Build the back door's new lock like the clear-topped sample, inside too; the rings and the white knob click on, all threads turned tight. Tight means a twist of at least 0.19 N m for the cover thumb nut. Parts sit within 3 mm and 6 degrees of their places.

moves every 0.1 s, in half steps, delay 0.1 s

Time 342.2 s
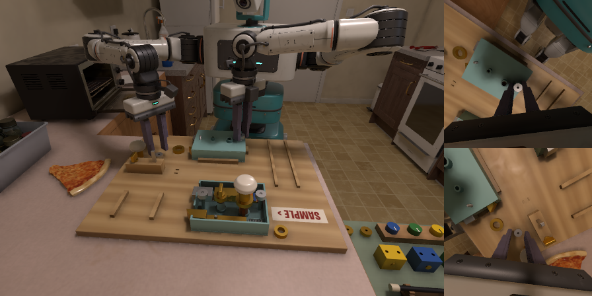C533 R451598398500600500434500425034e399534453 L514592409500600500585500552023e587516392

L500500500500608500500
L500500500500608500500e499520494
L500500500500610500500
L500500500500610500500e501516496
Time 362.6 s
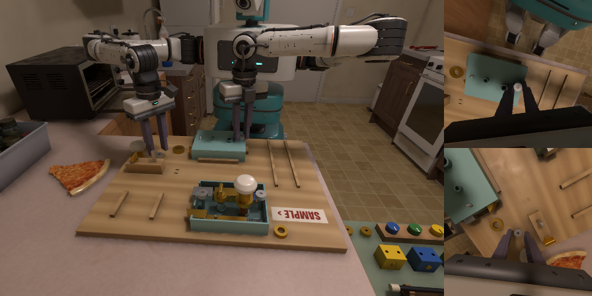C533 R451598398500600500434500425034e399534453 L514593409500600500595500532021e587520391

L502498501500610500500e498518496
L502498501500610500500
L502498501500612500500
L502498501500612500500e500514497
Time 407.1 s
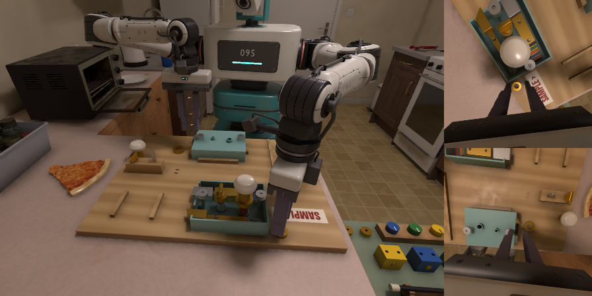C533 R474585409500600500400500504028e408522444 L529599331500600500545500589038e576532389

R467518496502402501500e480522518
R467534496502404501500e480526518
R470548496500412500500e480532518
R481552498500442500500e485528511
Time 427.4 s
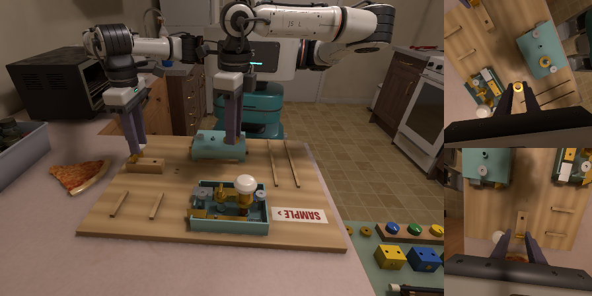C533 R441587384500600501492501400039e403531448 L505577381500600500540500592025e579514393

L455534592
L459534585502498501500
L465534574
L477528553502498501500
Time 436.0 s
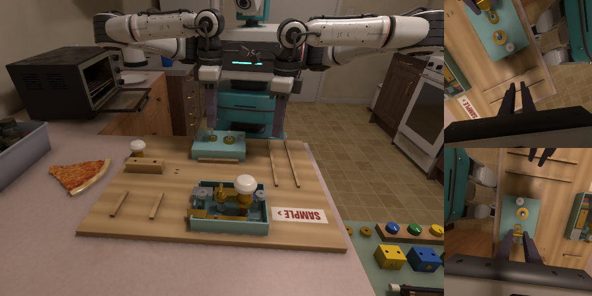C533 R492581409500600500492500400027e421520433 L539585401500600500537500593014e614517398

hold
hold
R500504500
R500508500498500499500
R500510500
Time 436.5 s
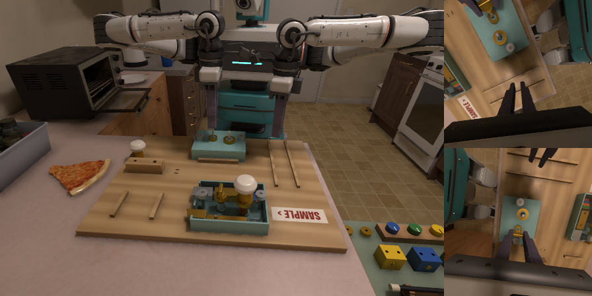C533 R492581409500600500492500400027e421520432 L539585401500600500537500593014e614517398

R500512500
R500516500
R500520500
R499520502
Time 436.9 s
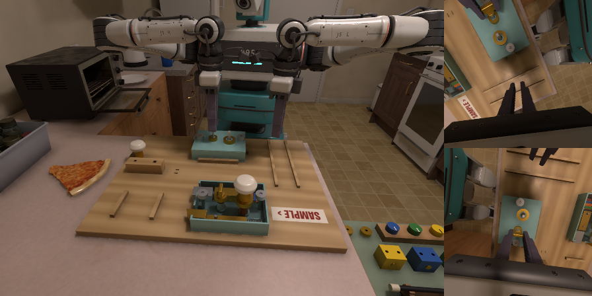C533 R492584409500600500492500400027e420522432 L539585401500600500537500593014e614517398

R500520500
R500518500
R500516500
hold
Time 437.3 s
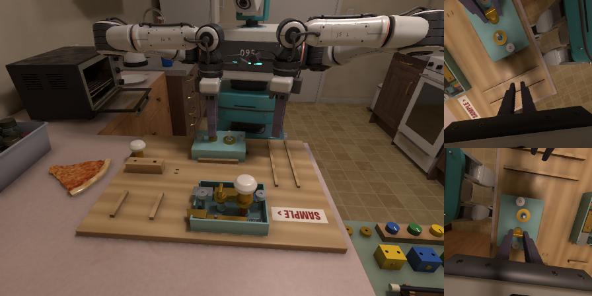C533 R492589409500600499492500400027e420524432 L539585401500600500537500593014e614517398

R500502500
hold
hold
R500500500500500500510
R500500500500500500508
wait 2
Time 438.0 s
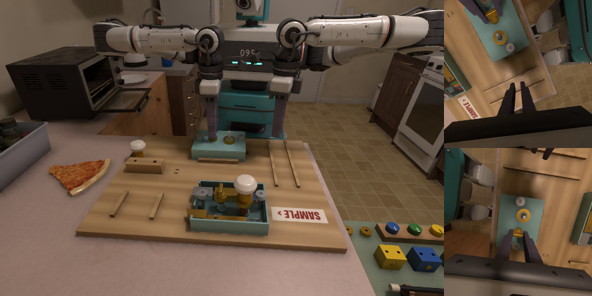C533 R492589409500600499492500400033e420525432 L539585401500600500537500593014e614517398

R497492500500500500523
R493480499
R475470495500502500500
R448464491500504500500e466484535
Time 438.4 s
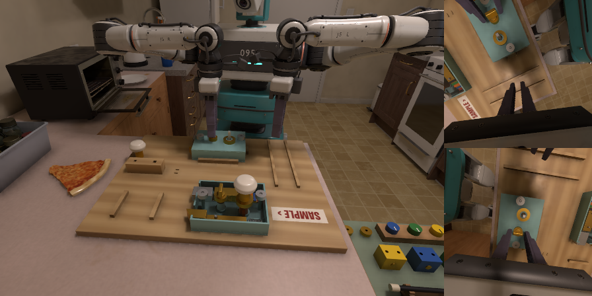C533 R491587409500600499492500400041e419524432 L539585401500600500537500593014e614517398

R423468486500504500500
R407482483500506500500
R402494484502506501500
R400502483502506501500
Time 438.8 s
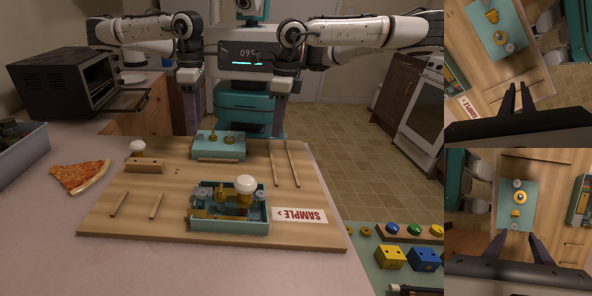C533 R476581407501600499489499401060e410523442 L539585401500600500537500593014e614517398

R400508483500506503500
R400512483499508502500e464512553
R403516482499508502500
R405520484500506500500
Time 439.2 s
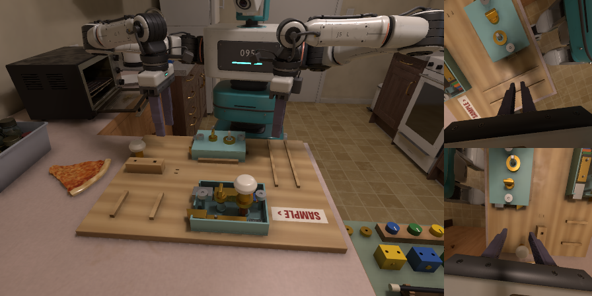C533 R454583403500600500484500401060e400528454 L539585401500600500537500593014e614517398

R418524487502504501500
R441524490500504503500
R467516493
R487506497
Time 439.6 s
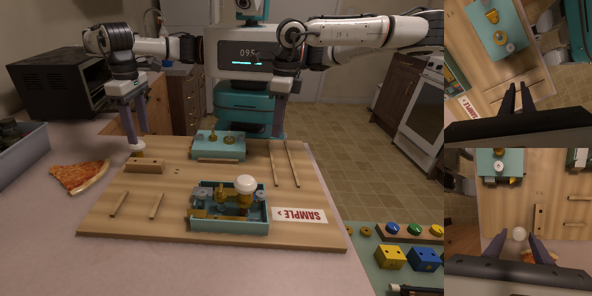C533 R437587400500600500480500402060e395532462 L539585401500600500537500593014e614517398

hold
hold
hold
hold
R500510500
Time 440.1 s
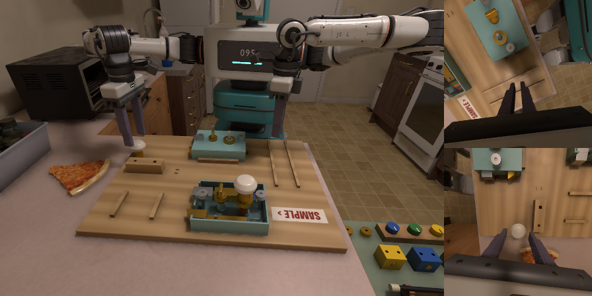C533 R435588400500600500480500402060e395532462 L539585401500600500537500593014e614517398

R500518500
R500522500
R500522500
R500522500
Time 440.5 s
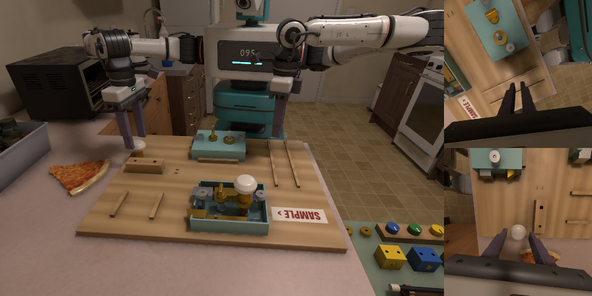C533 R435591400500600500480500402060e395533462 L539585401500600500537500593014e614517398

R500520500
R500516500
R500512500
hold
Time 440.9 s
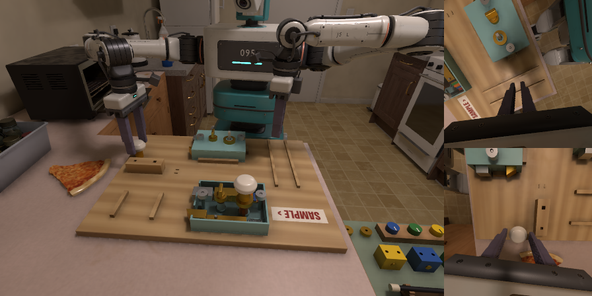C533 R435595400500600500480500402060e395535462 L539585401500600500537500593014e614517398

hold
R500500500500500500460
R500500500500500500460
R500500500500500500460
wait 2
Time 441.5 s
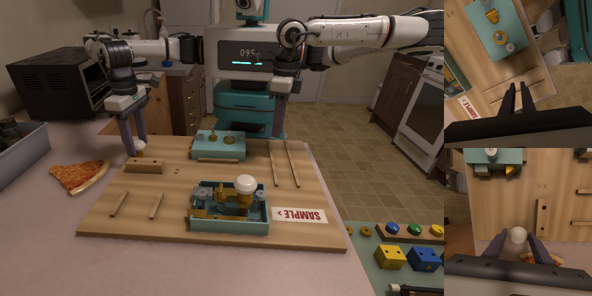C533 R435596400500600500480500402060e394535463 L539585401500600500537500593014e614517398

R500500500500500500460
R500500500500500500490
R500500500500500500490
R500500500500500500490
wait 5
R513488500
R532474503
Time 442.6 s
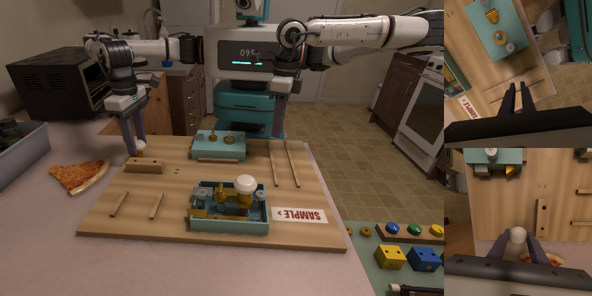C533 R435596400500600500480500402047e394535462 L539585401500600500537500593014e614517398

R559464504e514476473
R582460508500502500500
R593458509
R598460510
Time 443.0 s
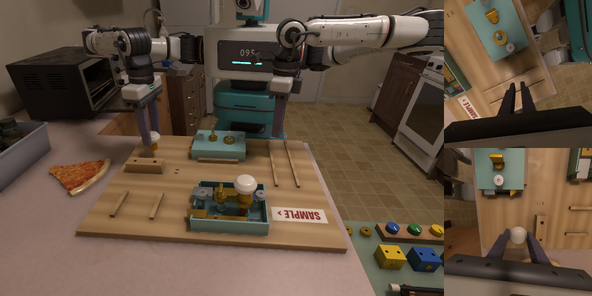C533 R449588401499600500479500402047e398531457 L539585401500600500537500593014e614517398

R598462510
R599464509500502497500e546468447
R600466510e553464448
R600468510e560468446
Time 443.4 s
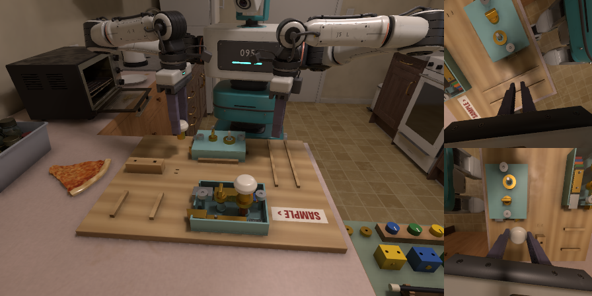C533 R468581403499600500478500402047e407525444 L539585401500600500537500593014e614517398

R600472510501502498500e567468447
R600476510e571470452
R596484509e571476458
R586492509e566482464
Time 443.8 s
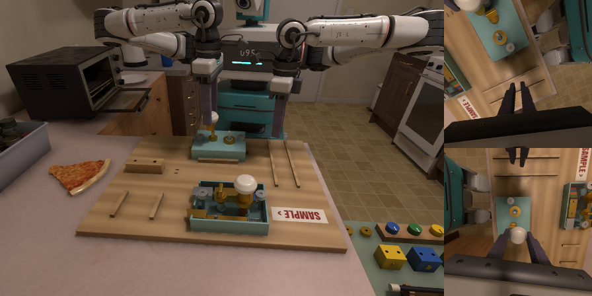C533 R493575405500600500477500403047e421517433 L539585401500600500537500593014e614517398

R562504507
R536512504498502499500 L500500500
R513510500
R503504500
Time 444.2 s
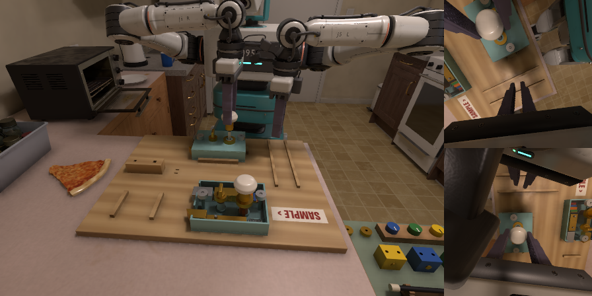C533 R505576406500600500476500403047e432515427 L539585401500600500537500593014e614517398

hold
hold
R500502500
R500506500
R498510499
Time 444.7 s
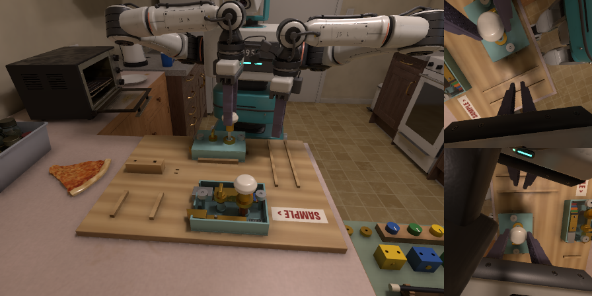C533 R505577406500600500476500403047e433516426 L539585401500600500537500593014e614517398

R498512499
R499514502
R499516502
R500516500
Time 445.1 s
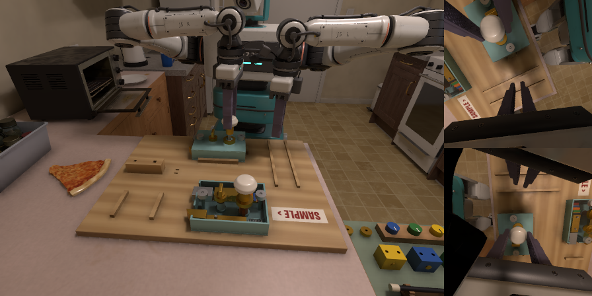C533 R505579406500600500476500403047e432517426 L539585401500600500537500593014e614517398

R500516500
R500516500
R500514500
hold
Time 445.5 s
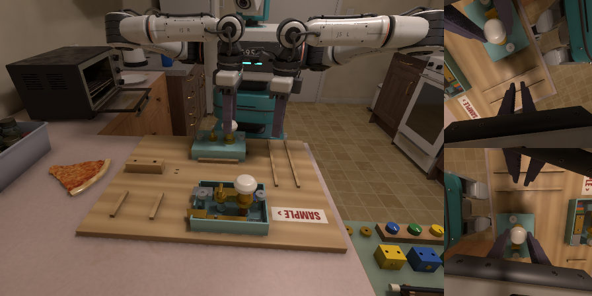C533 R504583406500600500476500403047e432519426 L539585401500600500537500593014e614517398

hold
R500510500
R500518500
R500526500
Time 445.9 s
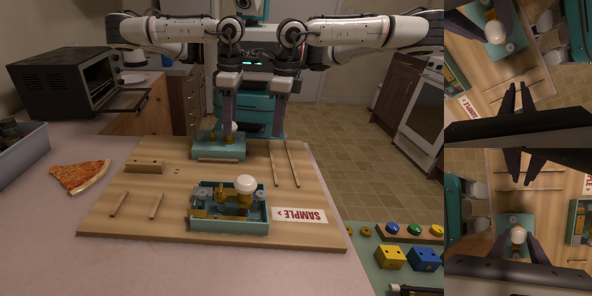C533 R505584406500600500476500403047e432519425 L539585401500600500537500593014e614517398

R500530500
R500530500
R498528499
R498516499
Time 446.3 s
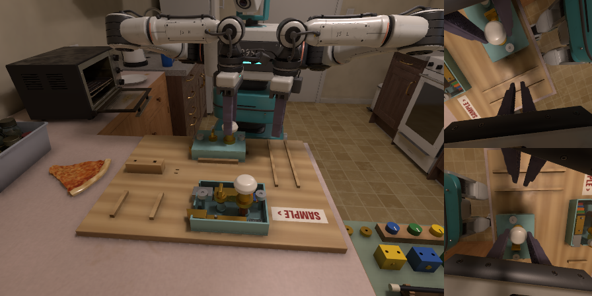C533 R505584406500600499476499403047e432520425 L539585401500600500537500593014e614517398

R497504500
R497502500
hold
hold
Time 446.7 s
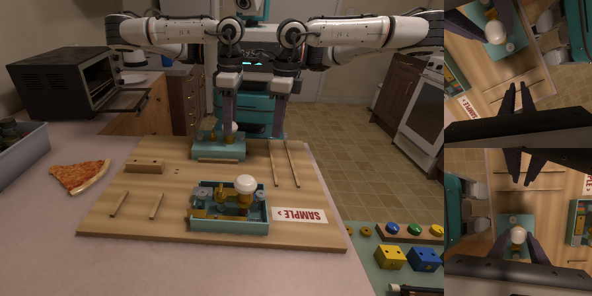C533 R505584406501600500476500403047e432520425 L539585401500600500537500593014e614517398

hold
R500502500502500501510
hold
hold
hold
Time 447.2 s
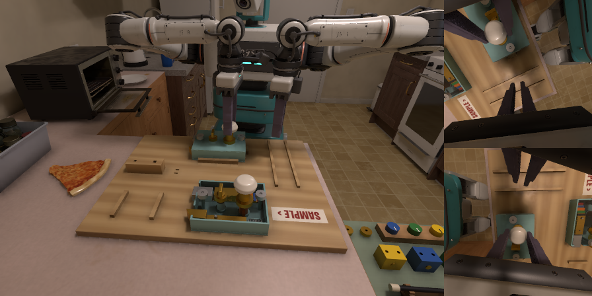C533 R505584406500600500476500403047e432520425 L539585401500600500537500593014e614517398

R500498500
R494486501
R486474501
R468460505e474478522
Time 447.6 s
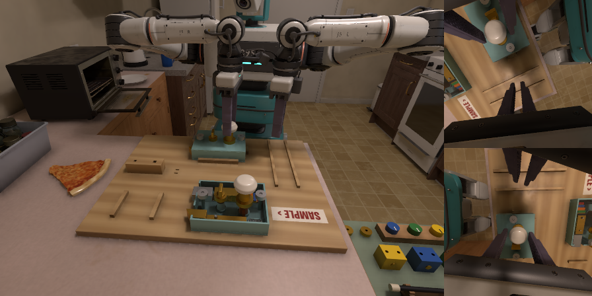C533 R504583406500600500476500403057e432520426 L539585401500600500537500593014e614517398

R448452509
R439452512
R434456511
R431460511
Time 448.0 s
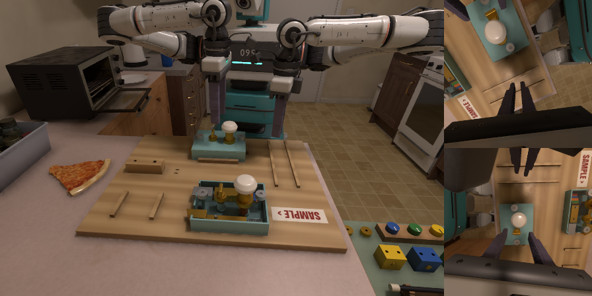C533 R494573408500600500476500403057e423516432 L539585401500600500537500593014e614517398

R433464512
R443474510
R457484506
R476494504e486496517
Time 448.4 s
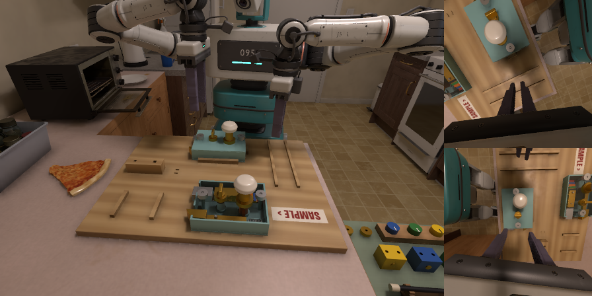C533 R480566411501600500476500403057e413516441 L539585401500600500537500593014e614517398

hold
R500500500
hold
hold
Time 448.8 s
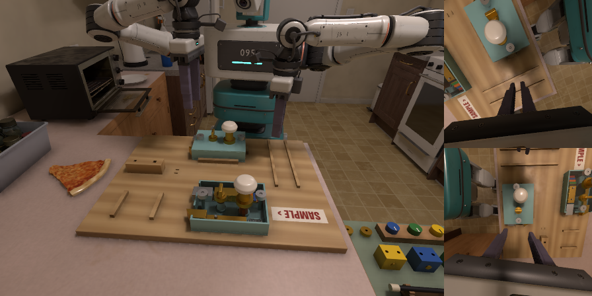C533 R477565411500600500476500403057e412515443 L539585401500600500537500593014e614517398

hold
hold
hold
hold
